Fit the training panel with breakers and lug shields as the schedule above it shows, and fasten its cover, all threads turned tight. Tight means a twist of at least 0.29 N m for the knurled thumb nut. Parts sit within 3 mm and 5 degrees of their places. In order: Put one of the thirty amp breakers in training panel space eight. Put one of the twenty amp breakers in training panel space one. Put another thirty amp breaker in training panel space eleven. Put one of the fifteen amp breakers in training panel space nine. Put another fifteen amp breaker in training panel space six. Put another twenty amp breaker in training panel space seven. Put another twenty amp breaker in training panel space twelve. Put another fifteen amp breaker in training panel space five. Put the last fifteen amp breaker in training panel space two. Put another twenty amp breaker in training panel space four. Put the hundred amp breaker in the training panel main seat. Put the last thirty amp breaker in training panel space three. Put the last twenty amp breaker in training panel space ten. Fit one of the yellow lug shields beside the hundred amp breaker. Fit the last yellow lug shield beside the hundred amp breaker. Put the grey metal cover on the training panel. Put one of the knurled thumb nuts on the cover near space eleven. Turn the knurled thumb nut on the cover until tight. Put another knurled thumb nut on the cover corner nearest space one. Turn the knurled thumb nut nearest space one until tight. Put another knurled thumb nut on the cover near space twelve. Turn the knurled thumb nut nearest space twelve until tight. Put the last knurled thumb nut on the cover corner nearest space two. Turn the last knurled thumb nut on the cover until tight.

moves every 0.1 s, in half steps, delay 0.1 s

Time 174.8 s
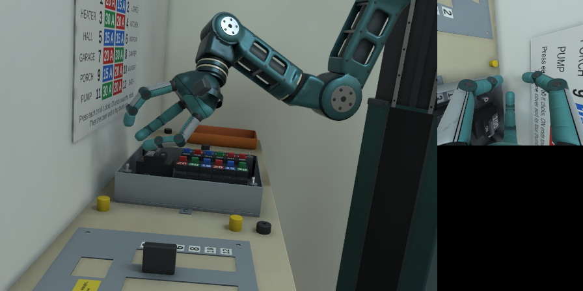C513 R471540439427564476433438540037t500476652i528516652m480512653e561518471

R500500500573436522500i496498500
R500500500573436522500i496497500
R500500500575436523500i496497500
R500498500573436522500i496497500
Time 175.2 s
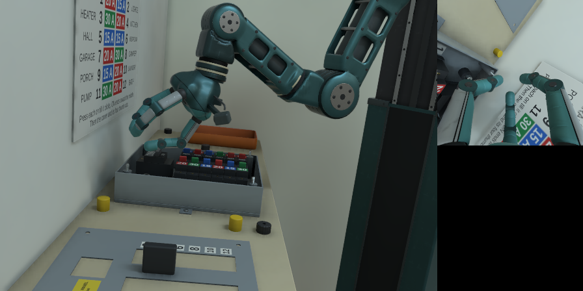C513 R471540439427564476443424469033t500477652i524514652m480512653e560518467

R501500498575436519500
R498498499574434512500
R498498499576432506500
R497498501572430503500
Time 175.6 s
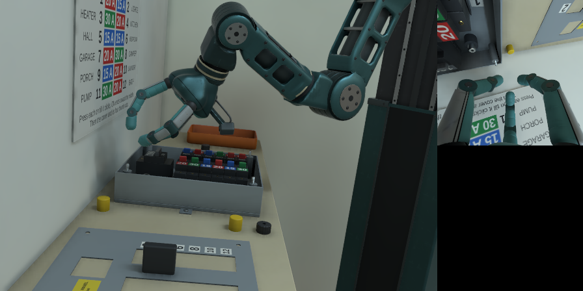C513 R471540439433571477480454414031t500477652i521512652m480512653e561517463

R500500500571426502500
R500500500569424501500
R490504494559434495500
R467518478538460483500
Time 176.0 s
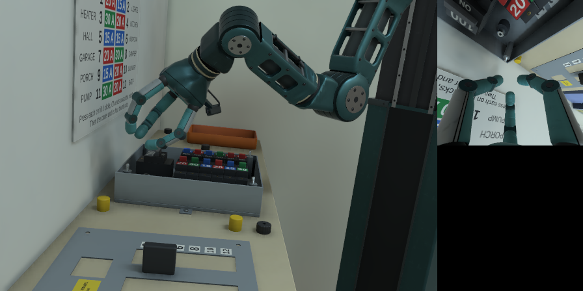C513 R471540438445581482531500405031t500477652i521512652m480512653e562517462

R446530461524484475500
R436538455520494470500
R444546462518494469500
R465558477517494468500
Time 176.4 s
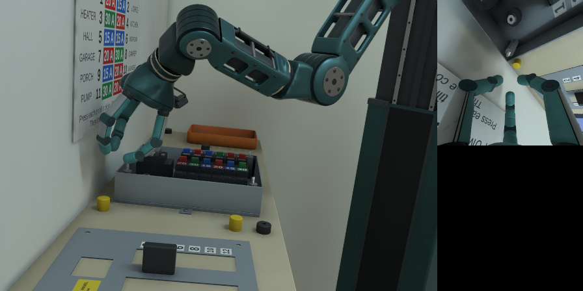C513 R459549430464593492541508409031t500477652i521512652m480512653e543506451

R487564490516496470500
R498554499512496477500
R502538501506496485500
R502520501504498493500
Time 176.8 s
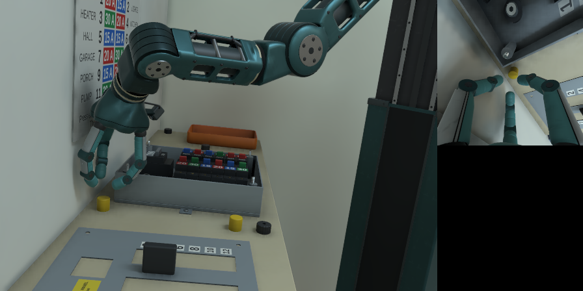C513 R458560429482598500546509412031t500477652i521512652m480512653e533496446

R500508500
hold
hold
R502514501
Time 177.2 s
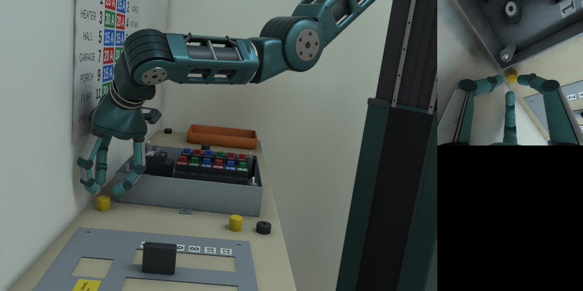C513 R458561429482598501546509412031t500477652i521512652m480512653e532496445

R502530501
R500534500
R500530500
R500518500
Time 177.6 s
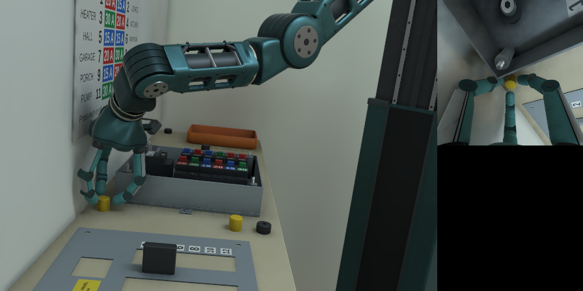C513 R458568429483598501546509412031t500477652i521512652m480512653e531494444

hold
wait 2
Rt500502501i498499500m503498500
Rt500507501i493496500m505497500
Rt500510500i491495500
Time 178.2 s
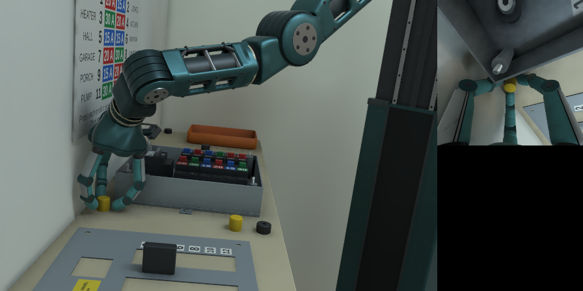C513 R458568429482598501546509412028t500478653i520511652m481511653e531493444

Rt500506500i496497500m505497500
Rt500501500i499500500m502499500
Rt500512494i484491491m516491491
Rt500523486i471484479m528484480
